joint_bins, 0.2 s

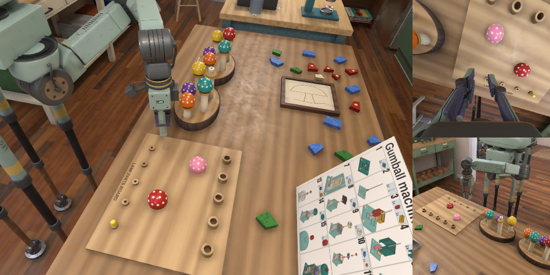R joints -63 111 71 126 62 93 97, 574 -34 154, 0 1 -100, 27 -96 -1, 28. Torso joints 591. Base. Camera 759 -581 689, -7 70 -71, 99 15 5

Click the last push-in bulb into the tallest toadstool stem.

154 120 130 135 135 127 109 59 129 128 128 128
